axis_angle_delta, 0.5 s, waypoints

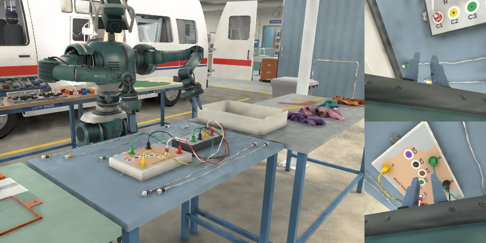R 470 -232 158, 8 1 -100, -94 34 -7, 23. L 405 290 156, 24 29 -93, -44 -82 -37, 22. Base. Camera 1469 -1053 523, -64 73 -25, 75 66 2

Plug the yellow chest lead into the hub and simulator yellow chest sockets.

right position: -12.1 -6.4 -2.5; rotation: -0.94 0.29 0.19 25.2; gripper: 2.5
left position: -6.9 1.6 -2.5; rotation: 0.52 0.60 -0.60 34.6; gripper: 2.5
base: 0.0 0.0 0.0
